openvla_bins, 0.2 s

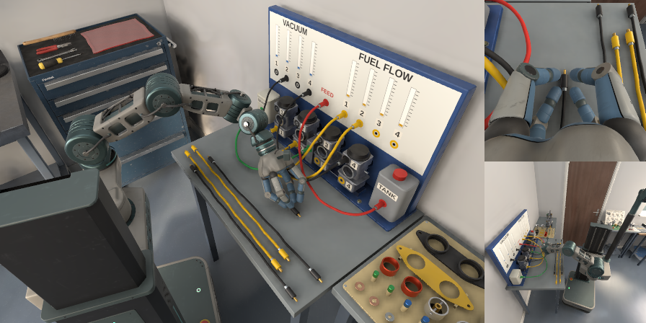R 148 116 954, 44 90 3, -83 39 41, 28, tips 0 -24 158, 24 0 157, 0 24 157, -23 0 158. Base. Camera 800, -7 -72 -70

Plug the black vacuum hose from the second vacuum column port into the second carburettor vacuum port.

130 133 133 128 131 130 45 128 128 128 128 128 128 128 128 128 128 128 128 128 128 128
